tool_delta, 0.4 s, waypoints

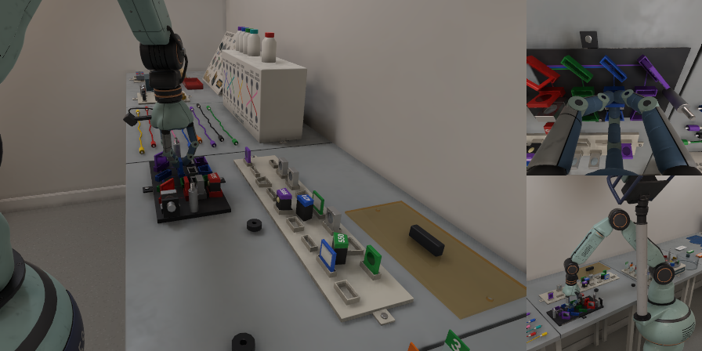R -197 342 780, 5 100 2, 19 -3 98, 3, tips 0 -8 146, 6 2 146, -12 7 147. Base. Camera 393, 1 43 90, 100 -3 0

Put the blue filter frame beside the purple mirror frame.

R500500496500499499525t500485500i512508500m490506499 B500500500
